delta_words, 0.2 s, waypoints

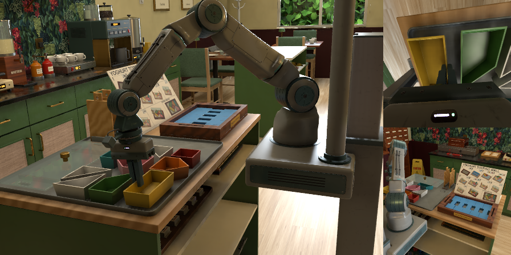R -165 448 1022, 10 99 -3, -92 10 37, 3. Base. Camera 493, -1 28 96, 100 4 0

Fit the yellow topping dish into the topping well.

R right 2 up 36 away 6 tipaway 0 close 3 B500500500
